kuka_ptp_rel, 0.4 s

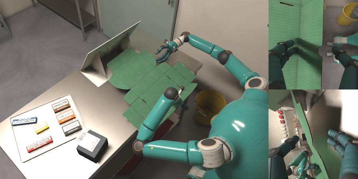R joints 86 56 -38 51 138 -69 101, 704 -185 61, 25 93 -28, -8 -27 -96, 69, tips 0 -44 146, 12 43 146, -12 42 146. L joints 82 46 -34 127 84 -92 90, 392 8 21, 0 -48 -88, -100 -1 1, 90, tips 0 54 146, 12 -53 147, -12 -53 146. Torso joints 361. Base. Camera 63 755 1158, 41 -45 -79, -74 -67 0

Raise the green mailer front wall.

R: PTP_REL {A1 0.28, A2 -3.01, A3 -1.19, A4 7.12, A5 -3.57, A6 8.08, A7 5.37}
R: GRIP(69.4)
L: GRIP(91.5)
